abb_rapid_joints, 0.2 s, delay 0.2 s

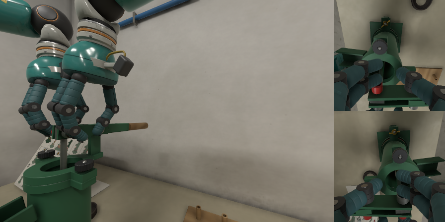R joints 125 3 -77 66 -68 78 89, 330 262 321, 0 17 -99, -100 0 0, 18, tips 0 -18 145, 12 17 147, -12 17 147. L joints 91 108 -70 123 -62 85 36, 327 352 320, -1 -16 -99, 100 -1 0, 18, tips 0 18 145, 12 -17 147, -12 -17 147. Torso joints 478. Base. Head 25 0. Camera 190 38 355, 91 42 0, 42 -91 0
T_ROB_R: MoveAbsJ [125.5,2.6,-77.4,65.7,-67.9,78.0,88.5], vmax, fine, tool0;
T_ROB_R: g_MoveTo 17.9;
T_ROB_R: Set_thumb [0.0,-18.0,145.3];
T_ROB_R: Set_index [11.5,17.0,146.8];
T_ROB_R: Set_middle [-11.5,17.0,146.9];
T_ROB_L: MoveAbsJ [91.1,108.2,-70.2,122.5,-61.9,85.0,35.5], vmax, fine, tool0;
T_ROB_L: g_MoveTo 17.8;
T_ROB_L: Set_thumb [0.0,17.9,145.5];
T_ROB_L: Set_index [11.5,-16.8,146.6];
T_ROB_L: Set_middle [-11.5,-17.1,146.8];
Set_torso [478.3];
Set_base [0.0,0.0,0.0];
Set_head [24.9,0.0];

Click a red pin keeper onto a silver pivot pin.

T_ROB_R: MoveAbsJ [126.0,0.3,-77.2,62.1,-67.7,78.4,87.4], vmax, fine, tool0;
T_ROB_R: Set_thumb [0.0,-17.9,144.9];
T_ROB_R: Set_index [11.5,17.4,146.6];
T_ROB_R: Set_middle [-11.5,16.8,146.9];
T_ROB_L: MoveAbsJ [91.3,107.1,-69.7,123.5,-62.0,84.7,37.6], vmax, fine, tool0;
T_ROB_L: g_MoveTo 17.6;
T_ROB_L: Set_thumb [0.0,18.2,145.6];
T_ROB_L: Set_index [11.5,-16.1,145.9];
T_ROB_L: Set_middle [-11.5,-17.0,146.8];
Set_head [24.8,0.1];
